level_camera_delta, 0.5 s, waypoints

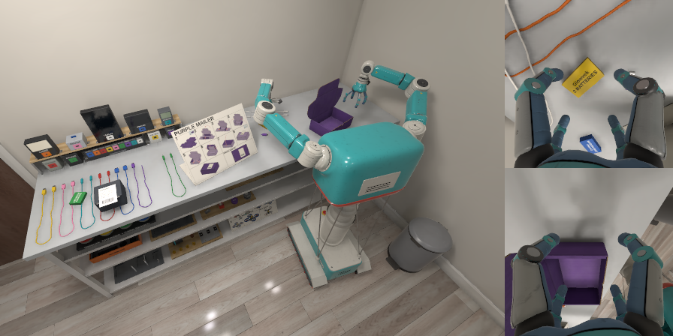R 650 820 1357, -9 99 -7, -9 -8 -99, 107, tips 0 -60 123, 60 0 124, 0 60 124, -61 0 124. L 79 890 1299, -1 100 -1, 70 0 -72, 94, tips 0 54 123, 54 0 123, 0 -54 123, -54 0 123. Base. Camera 973, 0 73 69, 100 0 0

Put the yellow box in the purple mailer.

R500500500t500499500i500500500m500500500r500500500 L504574513500500500501t500501500i500500500m500500500r500500500 B500500500
